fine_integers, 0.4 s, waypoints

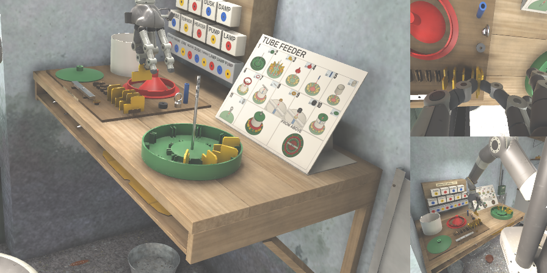R 532 316 997, 7 -10 -99, 59 -80 12, 0, tips 0 -12 175, 30 98 176, 0 10 177, -30 102 173. Camera 703 -1223 1433, 2 92 -40, 100 2 10
53215,31628,99747,28718,9406,547,0,0,-1248,17516,3034,9752,17554,0,1034,17706,-3034,10185,17338

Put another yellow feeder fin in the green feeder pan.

61893,23181,98535,28449,11217,532,0,0,-314,17104,3034,9549,17613,0,-451,17087,-3034,9829,17492
